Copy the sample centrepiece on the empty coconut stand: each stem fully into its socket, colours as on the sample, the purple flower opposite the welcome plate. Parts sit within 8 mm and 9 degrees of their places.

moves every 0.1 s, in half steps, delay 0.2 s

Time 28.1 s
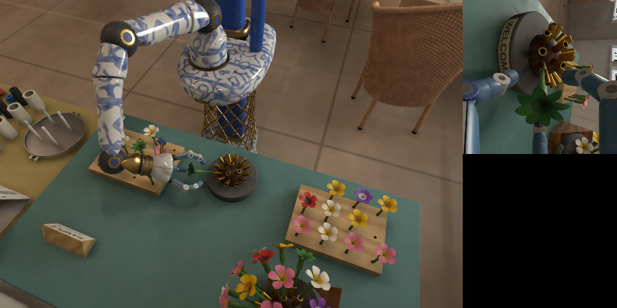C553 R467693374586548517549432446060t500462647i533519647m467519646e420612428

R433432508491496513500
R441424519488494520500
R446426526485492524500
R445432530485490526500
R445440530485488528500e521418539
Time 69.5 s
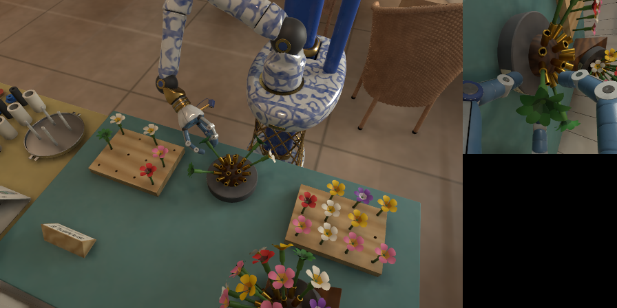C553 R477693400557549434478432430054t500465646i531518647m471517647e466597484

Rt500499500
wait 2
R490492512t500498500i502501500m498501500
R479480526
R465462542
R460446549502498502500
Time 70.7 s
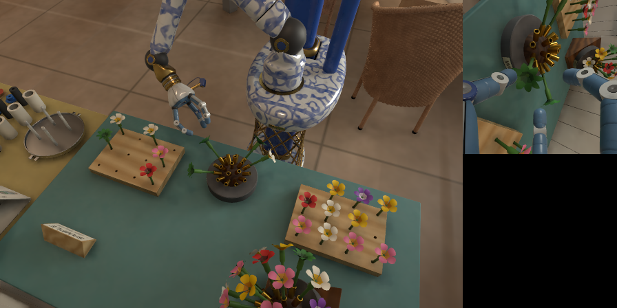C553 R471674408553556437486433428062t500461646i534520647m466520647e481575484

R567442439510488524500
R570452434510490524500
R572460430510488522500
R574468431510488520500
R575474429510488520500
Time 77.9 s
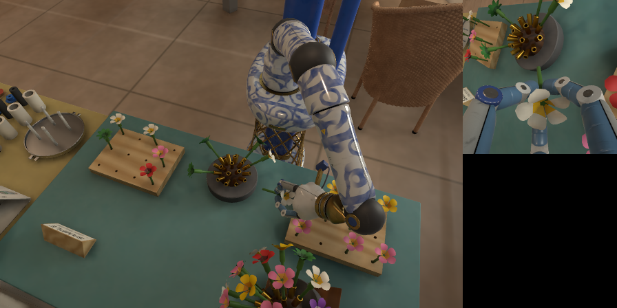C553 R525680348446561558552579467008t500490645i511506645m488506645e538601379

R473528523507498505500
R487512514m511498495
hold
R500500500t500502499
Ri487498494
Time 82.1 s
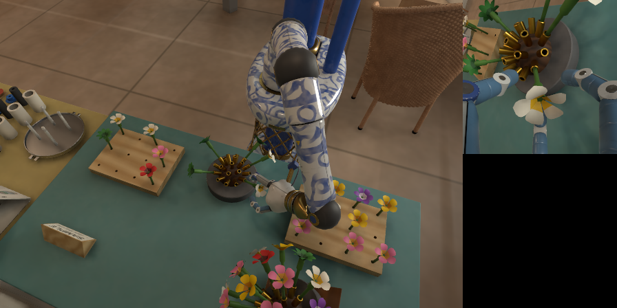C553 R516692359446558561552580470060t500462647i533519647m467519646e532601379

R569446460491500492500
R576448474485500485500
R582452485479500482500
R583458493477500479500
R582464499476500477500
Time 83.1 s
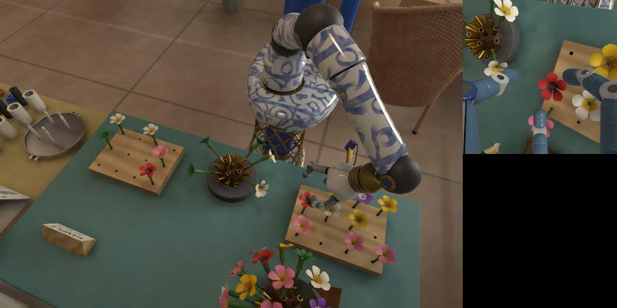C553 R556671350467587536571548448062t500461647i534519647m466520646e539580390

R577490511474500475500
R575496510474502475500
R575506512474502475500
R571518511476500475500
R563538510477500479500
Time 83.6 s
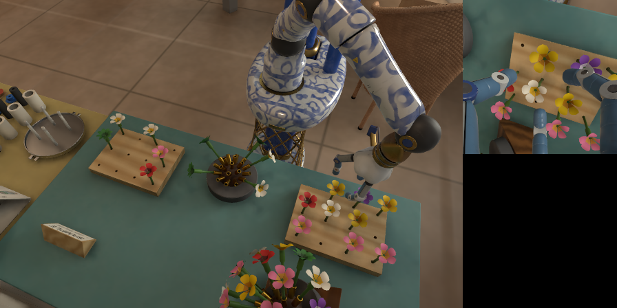C553 R578670352487598513578518440062t500461647i534519647m466520646e540569400

R549556507481500482500
R530552504
R510538502495500495500
R502520500
hold
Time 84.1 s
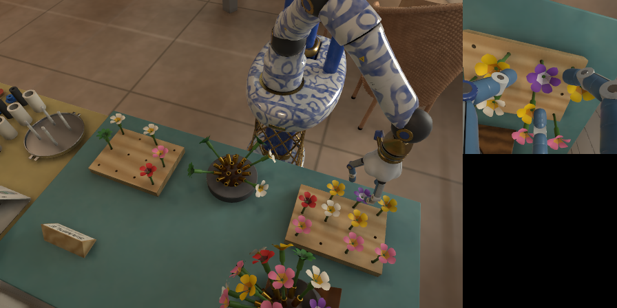C553 R589681353499600500579501439062t500461647i534519647m466520646e543570399

hold
R498500500
R498502500
R501514494
R502526488
R502536490
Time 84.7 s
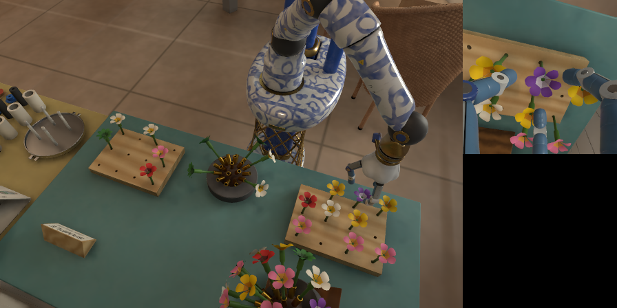C553 R589683353500600500579500439062t500461647i534519647m466520646e543571398

R500540498t500503500i498499500m502499500
R500536500t500509500i493496500m507496500
R498532500t500512500i490494500m510494500
R500524500t500512500i490494500m510494500
R502516500t500513500i490494500m510494500
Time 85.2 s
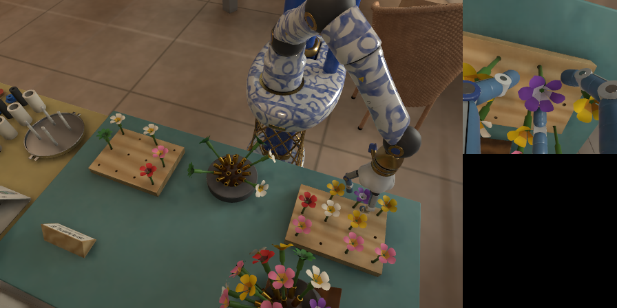C553 R589693352500600500579500439048t500469647i528516647m472516646e545576394

R500510500t500513500i489494500m510494500
R498506500t500512500i489494500m510494500
Rt500506500i493496500m509495500
R500500500t500503500i495497500m505497500
Rt500504500i495497500m505497500
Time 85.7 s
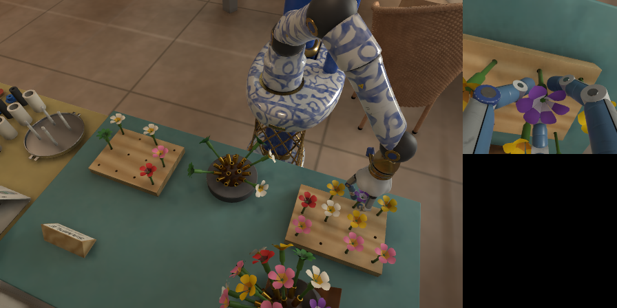C553 R590696352500600500579500439014t500487647i514508647m486508647e546577393

Rt500506500i499500500m500500499
Rt500503498i495498497m505498497
Rt500506496i490494494m510495494
Rt500508494i486491491m514492492
Ri487492492m513493493
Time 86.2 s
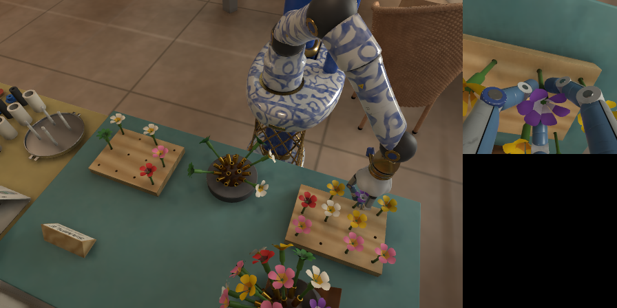C553 R590696352500600500579500439009t500490646i512507647m488507646e546577393

Ri487493493
Ri487494493m512494494
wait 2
R500488500
R500470500
R498444502
R497422504e478466528
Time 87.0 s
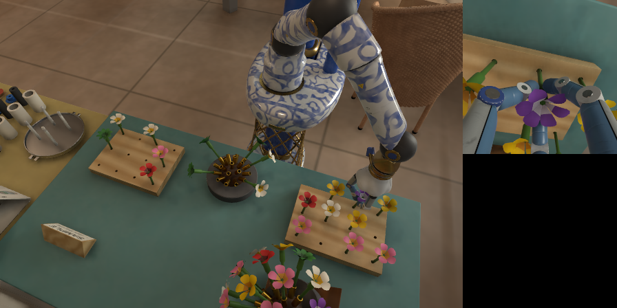C553 R590694352500600500579500439008t500490645i511506646m489506646e545576394

R493406505501498504500
R487400506504496509500
R474406509507494518500
R461422515510490524500
R450448517512488531500
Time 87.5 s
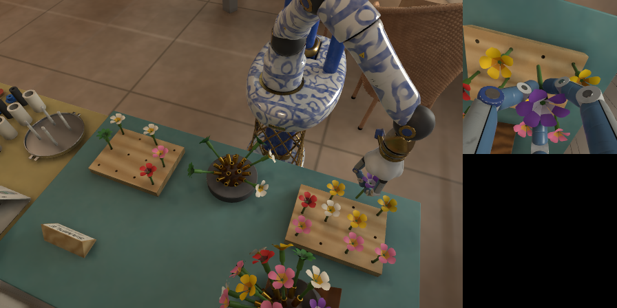C553 R587672353496600501580504440008t500490645i511506646m489506646e542566404

R444472518514488533500
R442492517514488535500
R441504519514488535500
R441514521516488536500
R439524521516488534500t500507497m512495494
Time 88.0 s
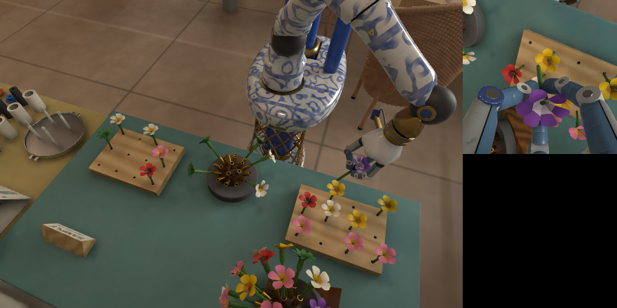C553 R572662357468594509581532451008t500490645i511506646m489506646e544564405

R437530519516488534500
R437536521516488534500
R437540521516490534500
R435544520518490532500
R431550521519492530500
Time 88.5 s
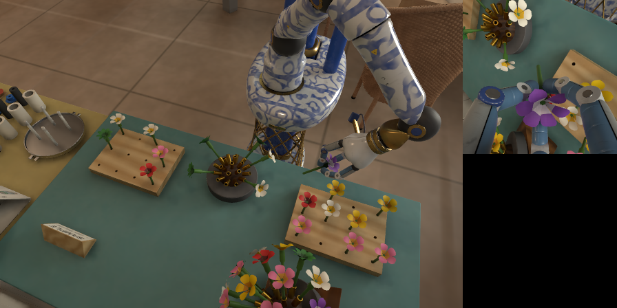C553 R555669363441579517572561466008t500490646i511506646m489506646e548570399

R429554521517492530500
R428554523515492527500e501548462
R433552520514494523500
R448540517508496514500
R468524510503498507500
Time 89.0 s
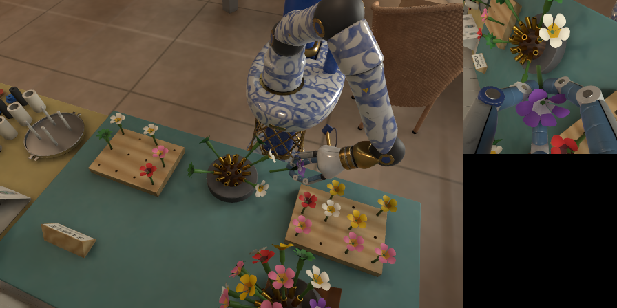C553 R536682369421557522555582483008t500490646i511506646m489506646e549582389

R485510505
Ri486495493m513496494
hold
hold
R495500503499500496500
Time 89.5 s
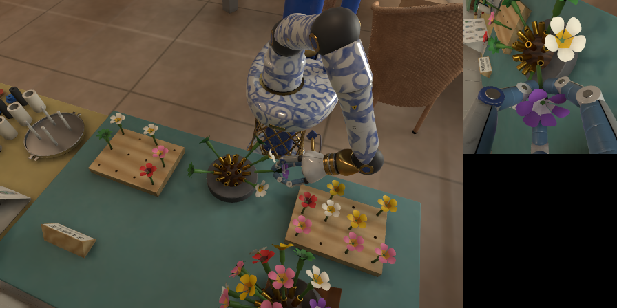C553 R529686371418553523551585486008t500490646i511507646m489507646e548584388

R493500505498500491500
R491498506498500489500
R491498504498502489500
R489502504500502492500
R487506502
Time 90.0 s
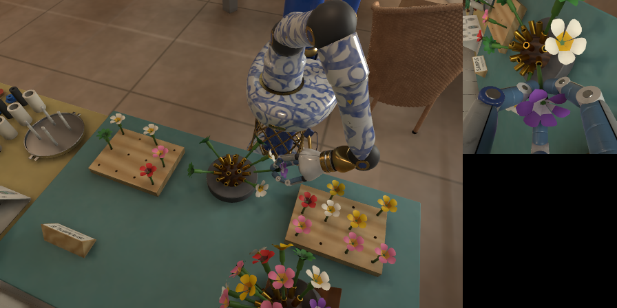C553 R528686372422559522556581484008t500490646i511507646m489507646e545581390

R488510500
R488510500
R486510499
R486510499
R483512505
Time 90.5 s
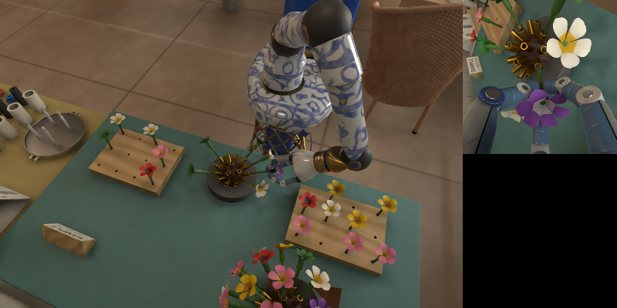C553 R524689372423560523558580484008t500490646i511507646m489507646e543581389

R480512508
R478510508
R483510505
R491506504
R495502503
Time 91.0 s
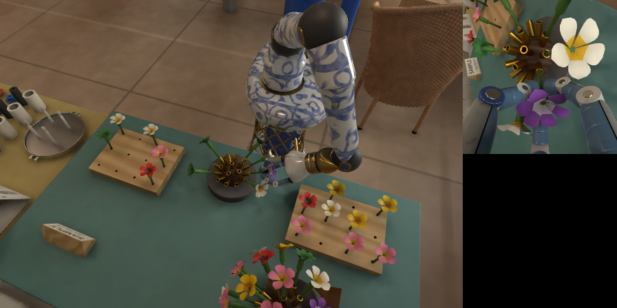C553 R520692374423560523558580484008t500490646i511507646m489507646e541582389

hold
hold
R502510500t500503498i493497496m506498497
R508516500t500499500i499500500m501500500
R506512499i501501500m499501500
R502504500500500500500t500499500i502501500m499501500
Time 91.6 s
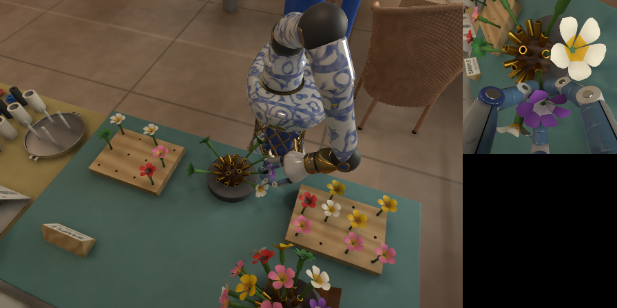C553 R520693374423560523558580484008t500490646i511506646m489507646e542584388

R500502500t500500499i502502500m498501500
Rt500499499i503502500m497502500
Rt500491499i507504500m492504500
Rt500483500i512507501m488507501
Rt500478500i515509501m484509501
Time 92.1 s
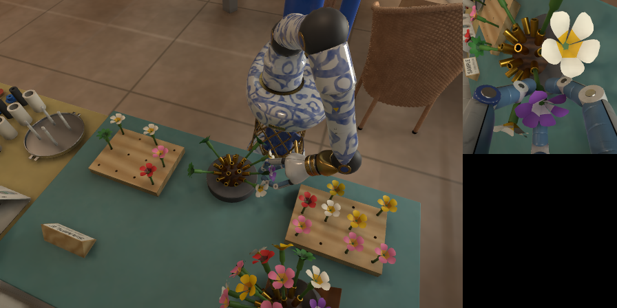C553 R521694373423560523557580484016t500485646i514508646m486508646e542584387

Rt500484501i514508501m486508501
Rt500492501i509505500m491505500
hold
hold
hold
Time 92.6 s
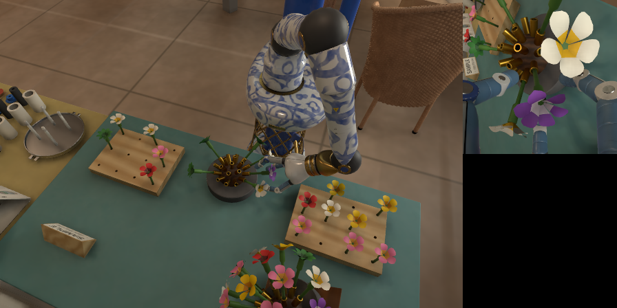C553 R521694374423560523557580484057t500463647i531518647m469518647e542584387

hold
R513490496t500499500i502501500m498501500
R530478491
R551460487
R562442483498500498500t500498500i502501500m498501500
R554424486496502491500t500492500i506503500m494503500
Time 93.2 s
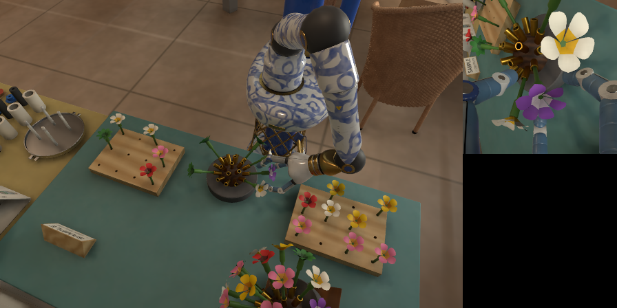C553 R525691372423560523557580484061t500462647i534520647m467520647e545582389

R534414490491504484500t500487500i511506500m489506500
R504416499488504475500t500484500i514508500m486508500e460424570
R478426506487506471500t500483500i516509500m484509500e445422583
R457438512485508471500t500482500i516509500m484509500
R450450515486508469500t500486499i513507499m487507499
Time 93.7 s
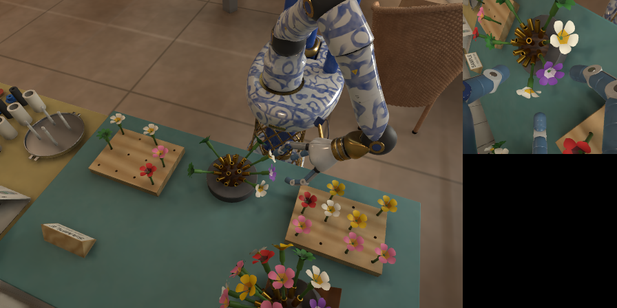C553 R534671370433572519568569477090t500447647i545526647m455526647e539565405

R444462516486508469500
R438472517486508469500
R433480518488508469500t500499500
R431490519488510467500
R429502521488510467500
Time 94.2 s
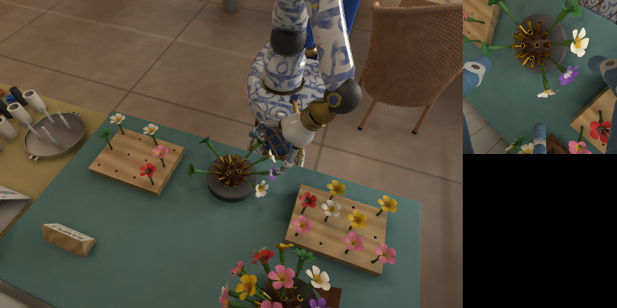C553 R521660373458590512582543463123t500430646i560534646m440534646e531551430

R427512521488508467500
R427526521490508470500
R429542521489508471500
R440560517493508474500
R453570513494506480500
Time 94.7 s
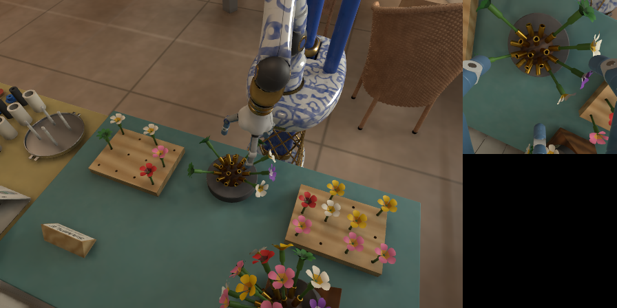C553 R502664379488599504587513453124t500430646i561534646m440534646e524550438

R475560505496502489500
R489540504
R498518502
hold
R502500500
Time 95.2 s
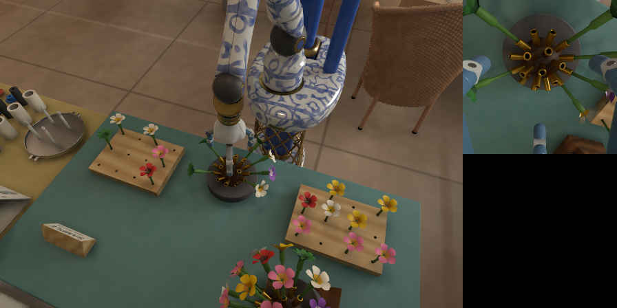C553 R494678381500600500586500449124t500430646i561534646m440534646e513555432

hold
R502502500
R502514500500502500500
R502530500
R502536498
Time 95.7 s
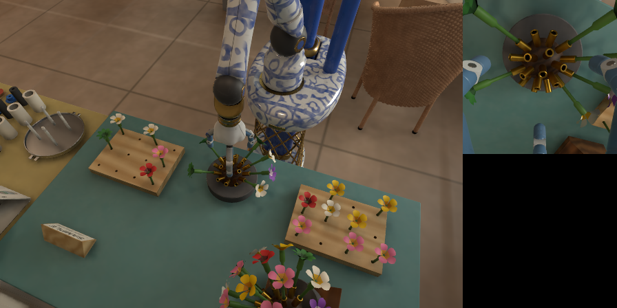C553 R495679381500600500586500449124t500430646i561534646m440534646e512555431

R502536500
R502536500500502500500
R502538500
R502542498
R500546500t500502500i499500500m502499500
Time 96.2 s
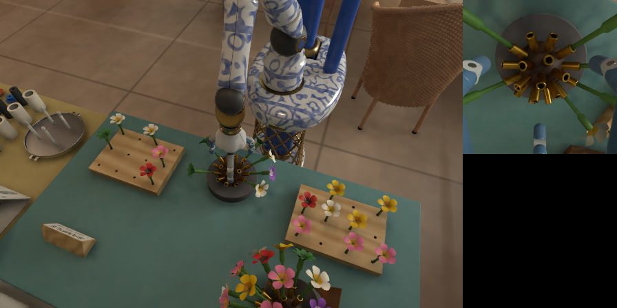C553 R495689381500600501585500448124t500430646i561534646m440534646e508559425

R498542500t500507501i492496502m508496502
R500536500t500503500i497499500m503499500
R500526500t500507500i494497500m506497500
R500518500t500508499i492495499m508495499
Rt500508500i490494500m510494500
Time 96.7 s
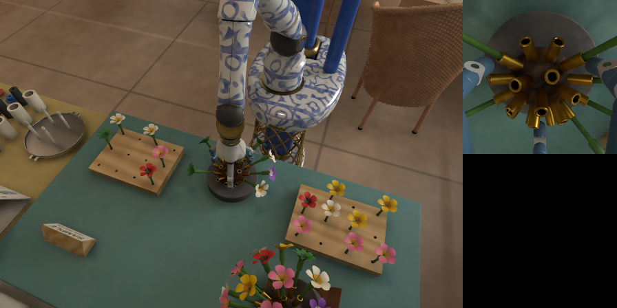C553 R496700381501600501585500448114t500435647i556532647m444532647e504565418

R500502500t500507500i490494500m511494500
Rt500506500i489494500m511494500
Rt500506500i490494500m510494500
Rt500507500i490494500m510494500
Rt500508500i490494500m510494500
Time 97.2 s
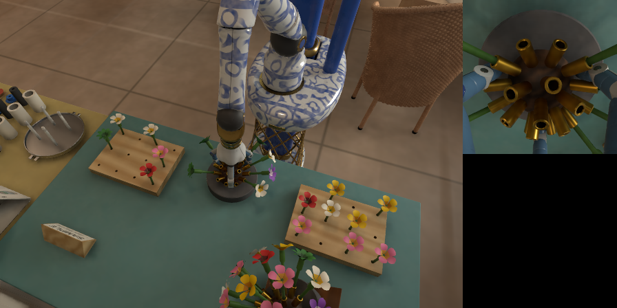C553 R496702381500600500585500448087t500446646i544526647m457525647e504566417

Rt500510500
Rt500512500m505497499
Rt500512500
hold
Rt500505499i492494499m509494499
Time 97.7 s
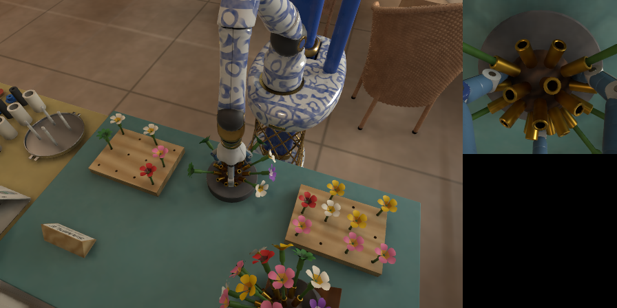C553 R495702381500600501585500448080t500453647i541525647m458525647e504566417

Rt500506499m509494500
hold
Rt500505499i501499499
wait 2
Rt500505500i500499500
Rt500501500m504496499
Ri500499500
Rt500501500
Rt500501500m508494500
Rt500509499i490493499m510493498
Rt500519496i478486495m522487494
Rt500527493i468481490m531481489
Rt500527493m531481489
Rt500524494i472483491m530482490
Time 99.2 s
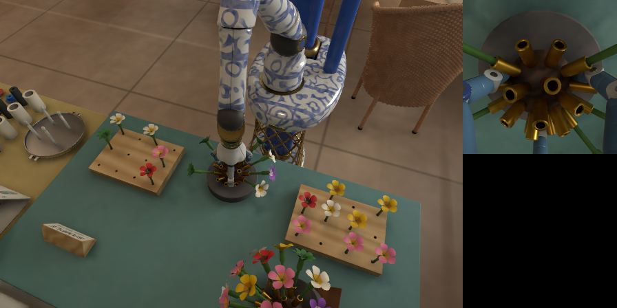C553 R496702381500600501585500447076t500455647i540524647m460524647e504566417

Rt500519496i478486494m524486493
Rt500514497i484489496m518489495
Rt500509499i490493498m512492498
Rt500506500i493495499m509494499
R500496500
R500494500
R498492500498504500500t500509498i491494498m511493498
R498492500498516500500t500510498i489493498m512492498
R500494500500530500500t500511498i488493498m513491497
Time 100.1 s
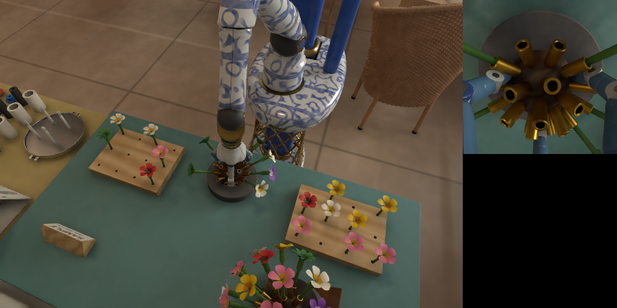C553 R496701381500600500585500447076t500455647i540524647m461524647e504565417

R502494500500544500500t500512498i485493498m512489497
R502494502500554500500i482494497m512488497
R500494500498558500500t500514497i481493496m512487496
R500494500498558500500i480493496m514487496
R500494500500556500500t500515497i479492496m515486496
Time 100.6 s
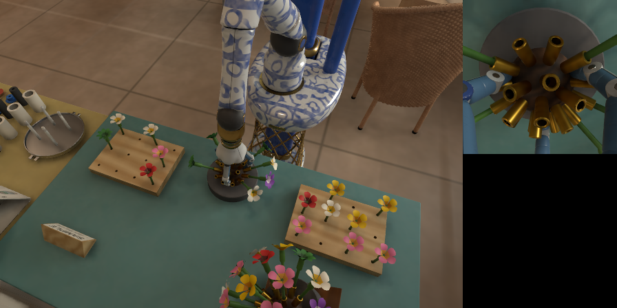C553 R495701381500600500559500419075t500455647i543521647m465526647e507565415

R502494500500556500500t500516497i478491496m516486495
R500494500498558500500t500517496i476491495m517485494
R500494500498558500500t500518496i475490494m518484494
R500494500500556500500t500516497i478491496m516485495
R502494500500556500500t500511498i484495497m510489497
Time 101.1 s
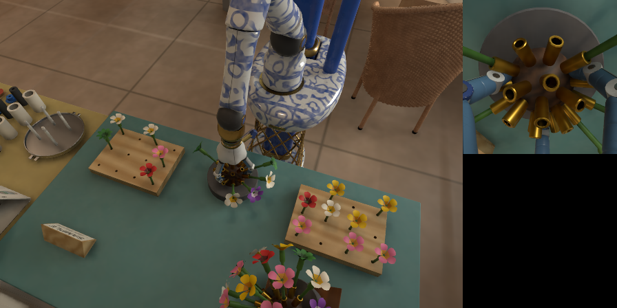C553 R495701381500600500512500401074t500456647i543521647m465525647e511565413

R502494500498556500500t500507499i489498499m505492499
R500494500498556500500
R500494500498556500500t500509498i487497498m507491498
R500494500498556500500i486496498m508490498
R500494500498556498500t500511498i484495497m509489497
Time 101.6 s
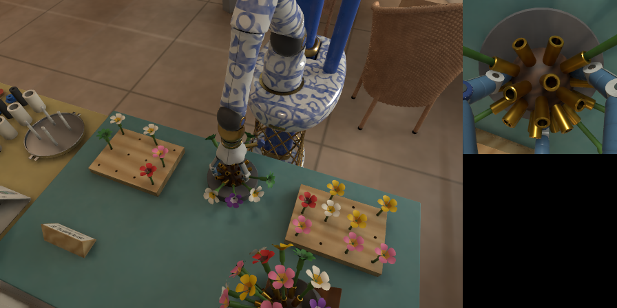C553 R495701381500600500463500407075t500455647i543521647m464526647e515565411

R500494500500550498500t500512498i483494497m511489497
R502494502500540500500t500513498i482494497m512488497
R502494502498526500500i481493496m513487496
R500494502498514500500t500514497i480492496m514486496
Rt500515497i479491495m515486495
